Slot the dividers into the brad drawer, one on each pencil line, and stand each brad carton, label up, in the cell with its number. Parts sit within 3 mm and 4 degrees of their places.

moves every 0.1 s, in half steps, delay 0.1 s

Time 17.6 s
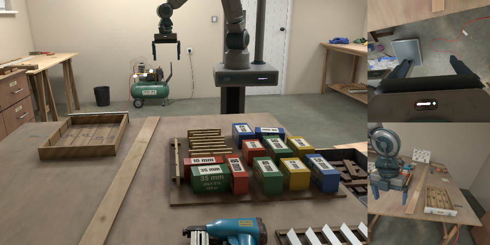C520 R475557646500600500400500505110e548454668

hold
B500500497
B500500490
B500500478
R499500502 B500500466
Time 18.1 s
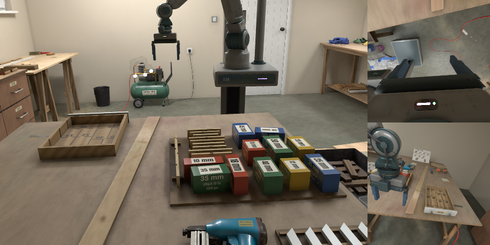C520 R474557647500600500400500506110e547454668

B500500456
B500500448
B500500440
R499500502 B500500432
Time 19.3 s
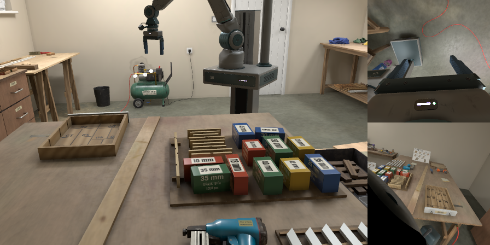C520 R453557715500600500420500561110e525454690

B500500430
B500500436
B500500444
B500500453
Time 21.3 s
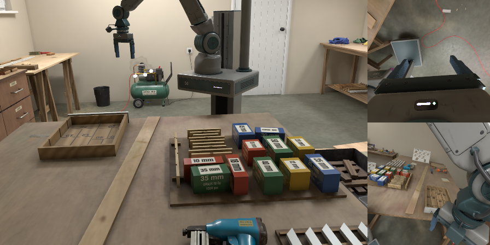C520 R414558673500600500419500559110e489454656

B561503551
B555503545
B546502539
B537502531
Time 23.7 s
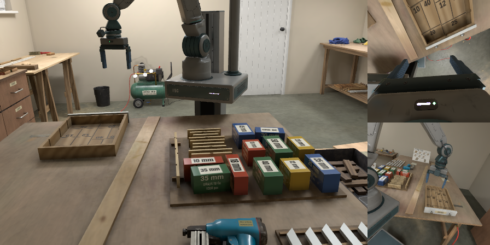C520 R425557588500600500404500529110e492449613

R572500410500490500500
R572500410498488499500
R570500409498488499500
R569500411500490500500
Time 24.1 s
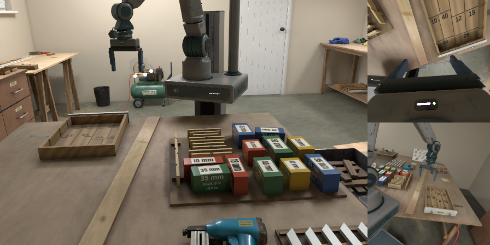C520 R440558569499600500402499521110e498448612

R572500410500490500500
R572500410501490498500
R570500409499488497500
R570500409498488499500
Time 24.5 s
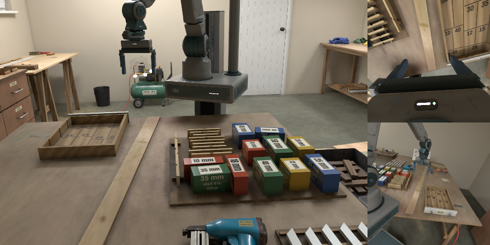C520 R454557551500600501401500514110e501449607

R571500412498490499500
R571500412500490500500e524516454
R570500409500490500500
R571502408500488500500
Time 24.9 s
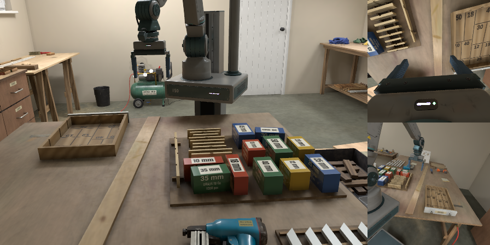C520 R469557532500600501400500506110e505451598

R569506411498488499500
R567516415498490499500
R563538419498492499500
R556562429500492500500
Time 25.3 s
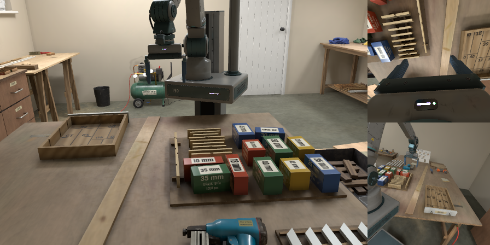C520 R484560513500600500400500499110e509457587

R541586447500492500500
R527598466
R515596483498498499500
R506582492
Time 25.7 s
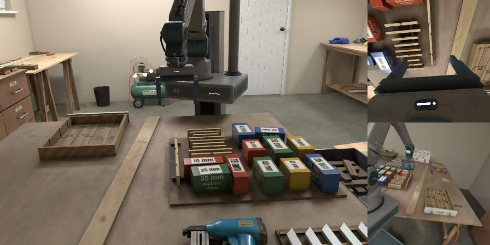C520 R492578503500600501400500494110e511467573

R502554496
R500530500
R499512502
hold
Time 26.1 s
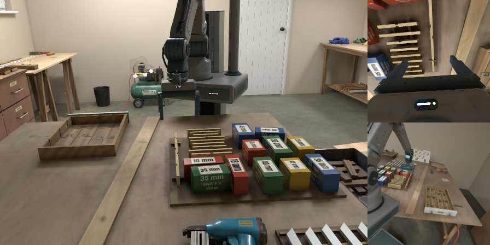C520 R492588502500600500400500494110e511472567

hold
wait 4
R496502489500500500460
R491510478500500500460
R486534469500500500460
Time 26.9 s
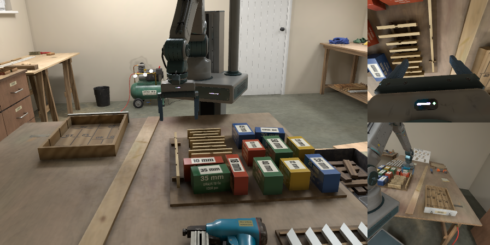C520 R492588501500600500400500494092e511473566

R485556466500502500460
R489564477500502500460
R493558488500500500481
R497540496
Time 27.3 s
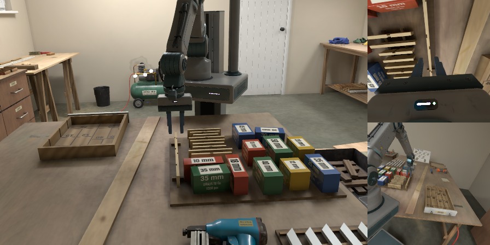C520 R489600495500600501400500495019e508482559

R501524498
R500510500
hold
R500500500
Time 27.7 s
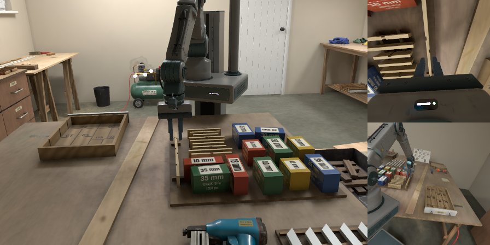C520 R489604495500600500400500495019e508485556

hold
hold
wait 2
R499510502e506504496
R499522502
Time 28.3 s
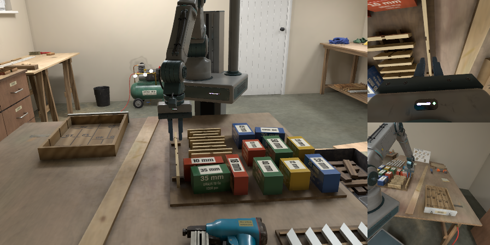C520 R489604495500600500400500495019e508485556

R502538501
R500546500
R499544502
R500534500
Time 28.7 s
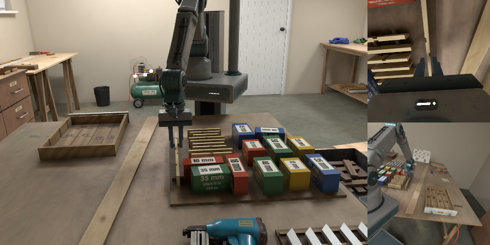C520 R489612495500600501400500495019e508490553

R500522500
R500514500
hold
hold
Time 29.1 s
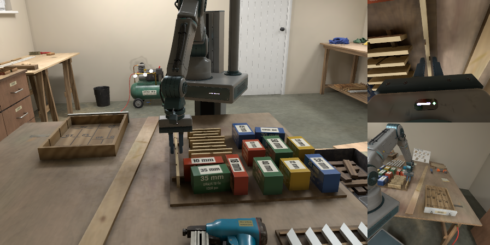C520 R489617495500600501400500495019e507493551

R500498500498500499481
hold
hold
hold
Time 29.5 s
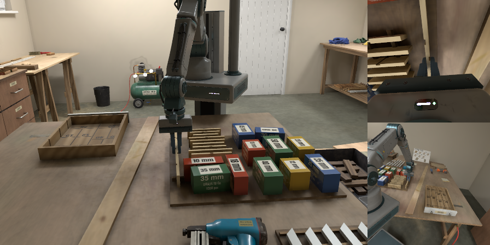C520 R489617495500600500400500495008e507493551

R500498500
R500486500
R500468500
R497438501
R491416505
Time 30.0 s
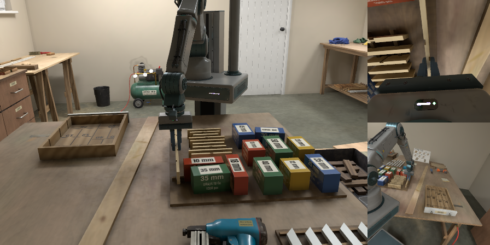C520 R489612495500600500400500495008e507491553

R467418522
R438438541
R416464555
R407482560
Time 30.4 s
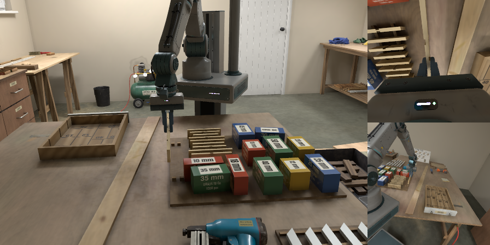C520 R480597501500600499400500495008e505480560

R406494562
R406498562e456488523
R406500562e456490523
R408500562
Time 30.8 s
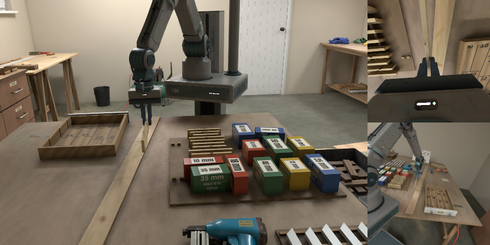C520 R461596514500600500400500494008e494475566

R406500562
R406500562
R406498562
R406498562
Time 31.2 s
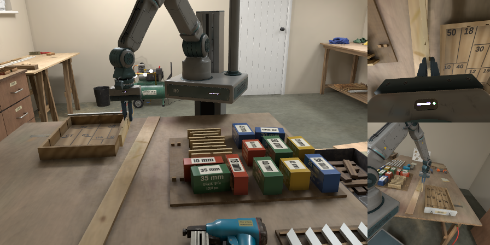C520 R441596527500600500400500495008e483474572

R404498561
R406500562
R406500562
R406502562
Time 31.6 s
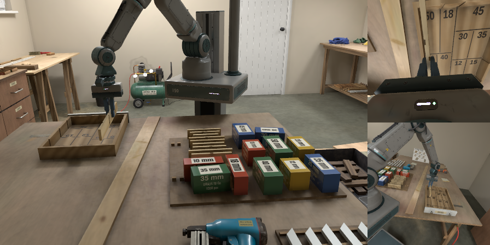C520 R421596540500600500400500495008e471475578

R406506562
R410512559
R426524549
R445532536
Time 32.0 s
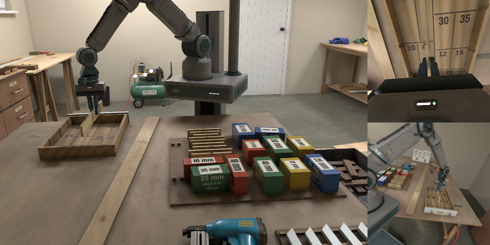C520 R402598552500600500400500495008e459479584

R471530519
R488520507
R499510502
hold
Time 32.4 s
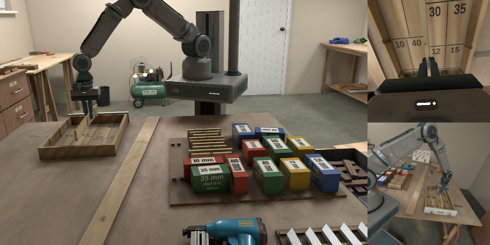C520 R396604556500600500400500495008e453484586

hold
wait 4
R506506501
R512514503
R512516503
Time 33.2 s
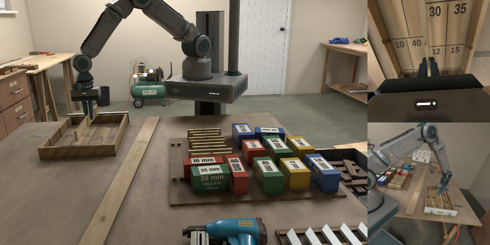C520 R397604556500600500400500495008e453484585

R504510500
R500506500
R500506500
R500506500e503504493
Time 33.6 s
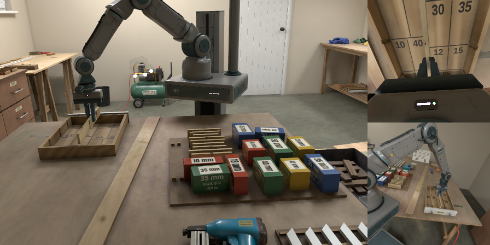C520 R398607556500600500400500495008e452485585

R500506500
R502504496
R499502497
hold
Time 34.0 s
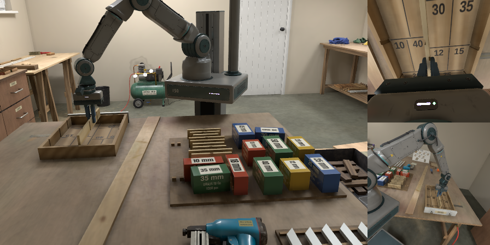C520 R398608556500600500400500495008e452486584

R499504497
R500510500
R500518500
R500528500
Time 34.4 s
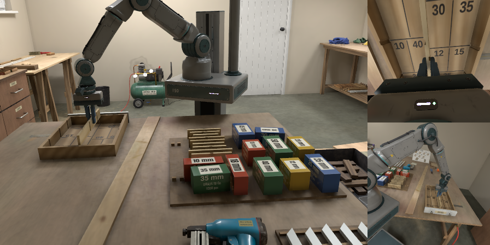C520 R398609556500600499400500495008e452486584

R500530500
R500520500
hold
hold
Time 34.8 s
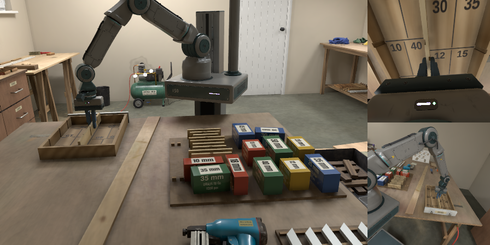C520 R398614556500600500400500495008e450490582

hold
R500508500
R500516500
R500518500
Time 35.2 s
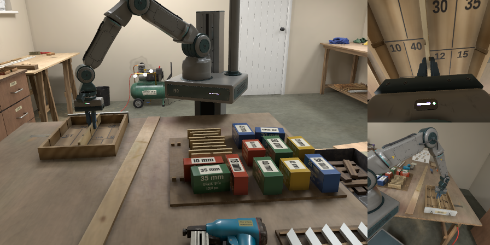C520 R398615556500600500400500495008e450490582

R500512500500500500511
R500506500
hold
hold
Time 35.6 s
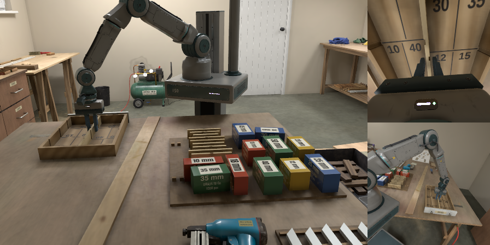C520 R398618556500600500400500495019e449492582

R500498500
R500484500
R500466500
R504436500499502502500
R516416499500506500500
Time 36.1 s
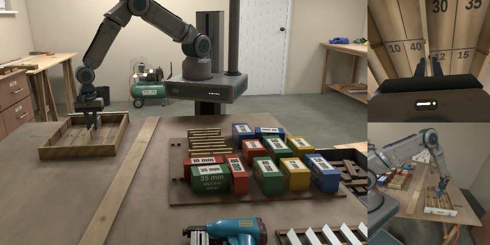C520 R398614556500600500400500495019e450490583

R546426491500518500500
R579454487500532500500
R598478480500538500500
R602490482501540498500
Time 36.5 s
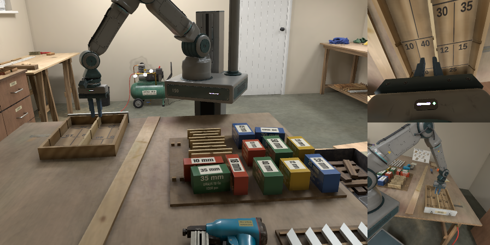C520 R407601555499600500400499507019e461478584

R601496484501540498500
R599500483502540501500
R601500484500540500500
R599500483501540498500e570482478
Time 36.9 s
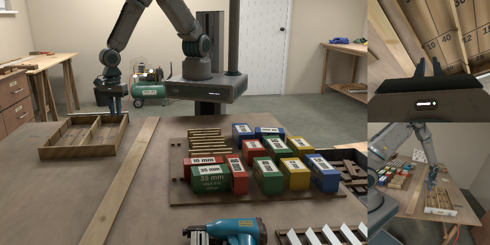C520 R428599551499600500407499536019e475471580

R599500483501540498500
R600500481500538500500
R601500484500538500500
R601498484500540500500
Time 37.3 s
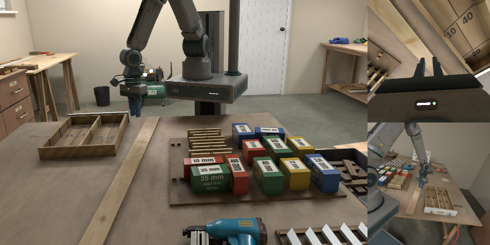C520 R449599547500600500421500561019e489468576

R599500483500540500500
R599500483501540498500
R599500483501540498500
R600500481500538500500
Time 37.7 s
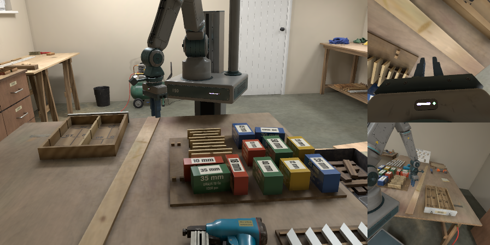C520 R470599544500600500442500581019e504465575

R602500482500538500500
R599500483500540500500
R599502483500540500500
R596508484500538500500
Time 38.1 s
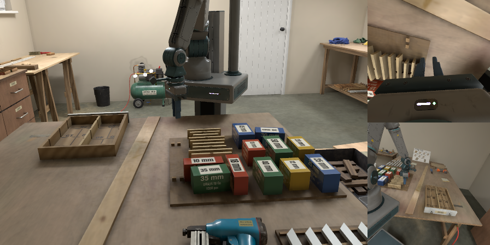C520 R491599540500600500467500594019e520465575

R587516486500534500500
R570522489500528500500
R541522493500518500500
R518516495
